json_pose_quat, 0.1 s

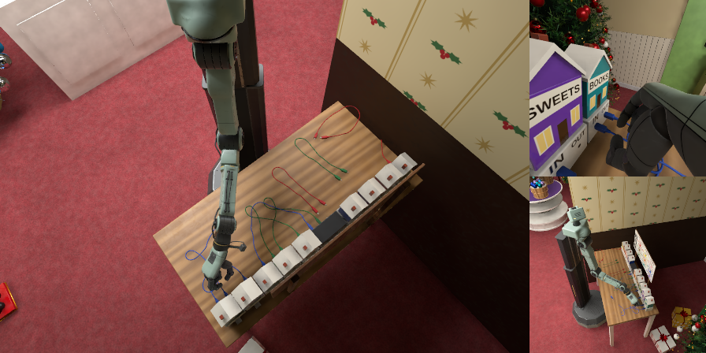R 700 -49 65, 46 23 -86, 68 -72 17, 6, tips 22 39 129, 24 75 131, 8 52 88, -13 49 78. Base. Camera 823 172 1485, -38 -3 -92, 1 100 -4
{"arm": {"position": [0.700, -0.049, 0.065], "rotation": [0.017, -0.888, -0.376, -0.264], "gripper": 0.006, "thumb": [0.022, 0.039, 0.129], "index": [0.024, 0.075, 0.131], "middle": [0.008, 0.052, 0.088], "ring": [-0.013, 0.049, 0.078]}, "base": [0.000, 0.000, 0.000]}

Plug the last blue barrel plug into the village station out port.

{"arm": {"position": [0.686, -0.052, 0.064], "rotation": [0.035, -0.867, -0.423, -0.260], "gripper": 0.005, "index": [0.023, 0.074, 0.131], "middle": [0.008, 0.052, 0.089], "ring": [-0.013, 0.049, 0.080]}}
